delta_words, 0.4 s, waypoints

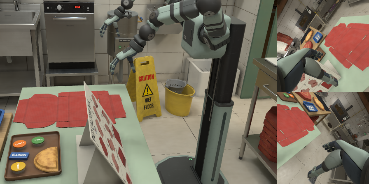R -135 521 1791, 1 100 1, -97 2 -24, 81, tips 13 -9 104, 18 88 105, 3 88 105, -11 88 102. L -40 542 1315, 2 100 0, 99 -2 15, 81, tips 13 9 104, 18 -88 105, 3 -88 105, -11 -88 102. Base. Camera 1674, 2 44 90, 100 -5 0

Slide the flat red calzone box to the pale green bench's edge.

R left 10 down 67 near 70 tipaway 2 ccw 11 tipright 3 close 9t500508501i500492500m500494500r500493500 L left 29 down 63 away 26 cw 12 tipright 4 close 9t500492501i500508500m500506500r500507500 B500500500
